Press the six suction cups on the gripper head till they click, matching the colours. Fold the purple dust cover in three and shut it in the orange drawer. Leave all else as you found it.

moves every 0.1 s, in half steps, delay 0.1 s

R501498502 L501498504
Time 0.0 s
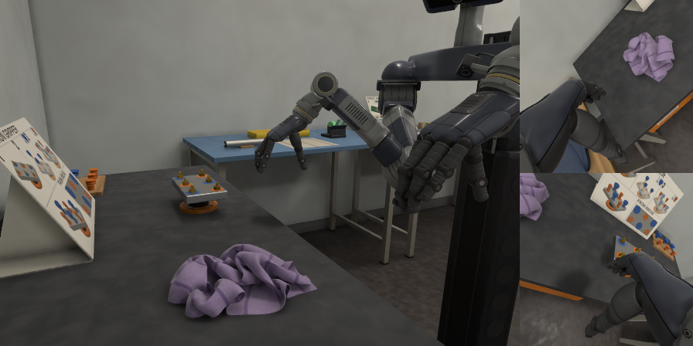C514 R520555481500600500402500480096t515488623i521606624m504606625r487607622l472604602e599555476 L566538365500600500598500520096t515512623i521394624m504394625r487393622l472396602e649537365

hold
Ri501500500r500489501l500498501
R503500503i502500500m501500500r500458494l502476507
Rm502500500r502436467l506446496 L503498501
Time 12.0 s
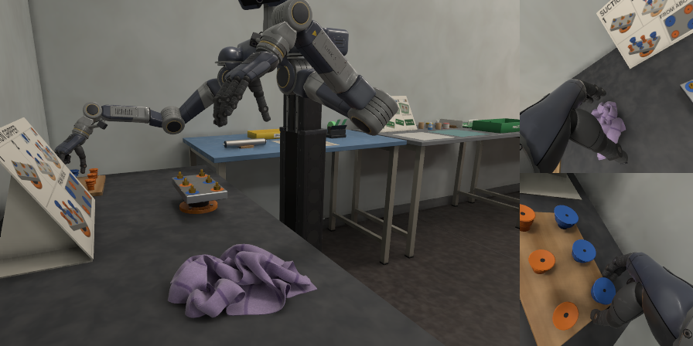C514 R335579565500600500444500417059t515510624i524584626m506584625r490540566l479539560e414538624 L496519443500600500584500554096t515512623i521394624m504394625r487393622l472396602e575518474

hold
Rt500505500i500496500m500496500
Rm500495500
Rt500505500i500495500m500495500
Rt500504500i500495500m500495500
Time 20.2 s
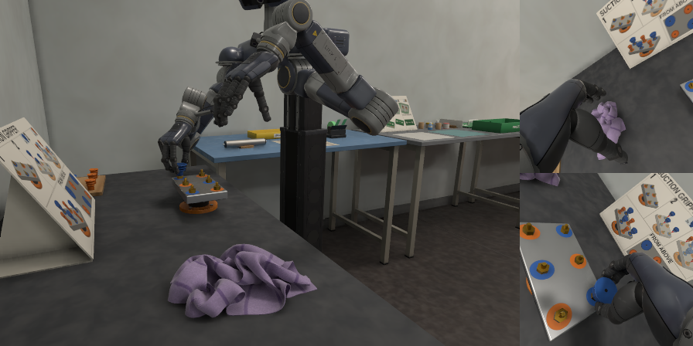C514 R443563514502600494453495412027t513523624i525567626m505565624r490543556l478542551e431554604 L496519443500600500584500554096t515512623i521394624m504394625r487393622l472396602e574518474

R501502504t500498500i500502500m500502500
R501496504t500497500i500503500m500503500
Rt500497500i500504500m500504500
R501492504t501489500i499513499m500513500r500498504l500499504
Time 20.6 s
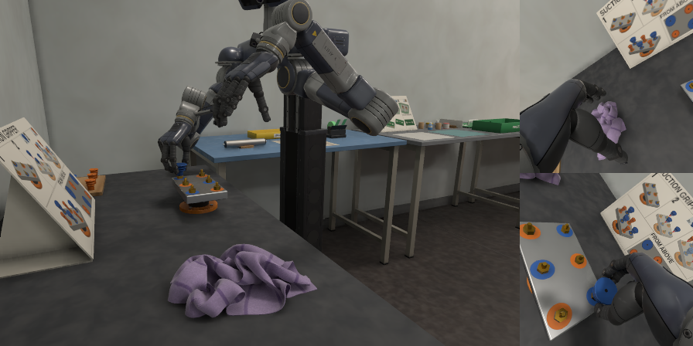C514 R443563514502600495453496412034t513520624i525570626m505568625r490543556l478542551e431553603 L496519443500600500584500554096t515512623i521394624m504394625r487393622l472396602e574518474

R501476502t501489500i499515499m501517500r500499504l500499503
R495458504i499511499m501513500r500498507l501498506
R468454512t501497500m501506501l501499503
R438458523503502501500r500500504
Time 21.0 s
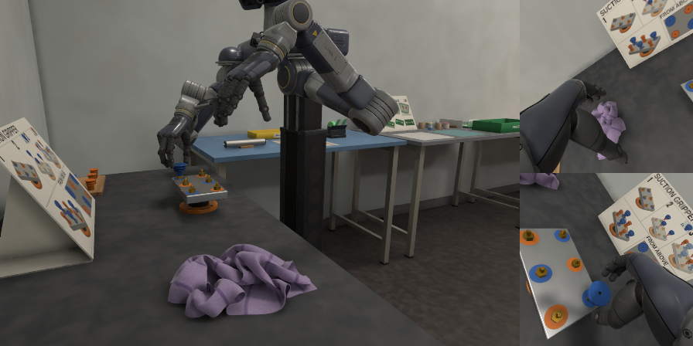C514 R442557514502600495453496412060t514509624i524584625m506584625r490541561l478540555e429551601 L497519443500600500584500554096t515512623i521394624m504394625r487393622l472396602e575518474

R417474530i499500500r500500502l500500502e472482529
R407490532502504499500r500500502e479490542
R403498533502504499500r500500502e485494540
R403500533503504501500r500500502l500500502e486496537
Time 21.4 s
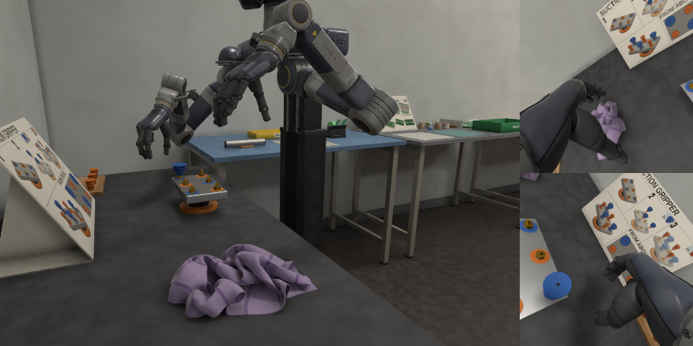C514 R424552520502600497451498413060t515509624i524584625m506585626r490541565l478539558e424548606 L496519443500600500584500554096t515512623i521394624m504394625r487393622l472396602e575518474

R405500532e484492533
R405498532501504502500l501500501
R404498535503504501500
R403500533503504501500
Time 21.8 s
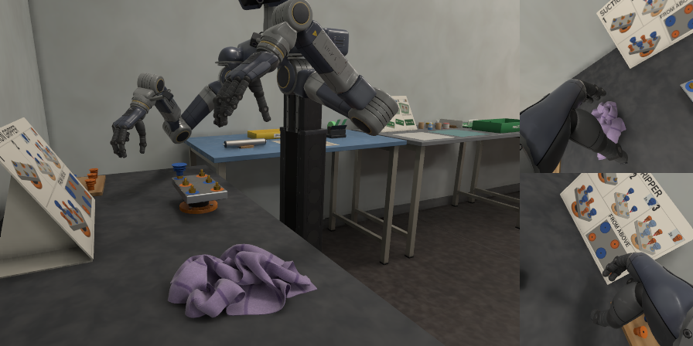C514 R402552527501600498449499414060t515509624i523584625m506585626r490541566l479539559e421546614 L496519443500600500584500554096t515512623i521394624m504394625r487393622l472396602e575518474

R403500533501504502500
R405498532501504502500
R406500534503504501500
R405502532503504501500
